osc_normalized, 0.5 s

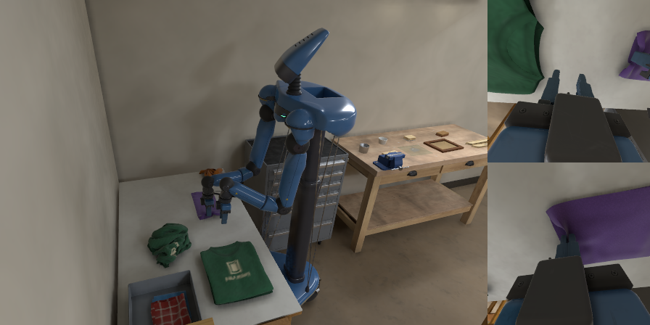R 469 -78 19, 0 1 -100, 7 -100 -1, 3. L 417 124 126, 7 -2 -100, 1 -100 2, 35. Base. Camera 666 1447 1206, -23 -85 -48, -97 24 3

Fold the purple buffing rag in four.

[0.003, 0.002, -0.002, 0.000, 0.000, 0.000, 0.36, 0.000, 0.000, 0.000, 0.000, 0.000, 0.000, 0.25, 0.000, 0.000, 0.000]
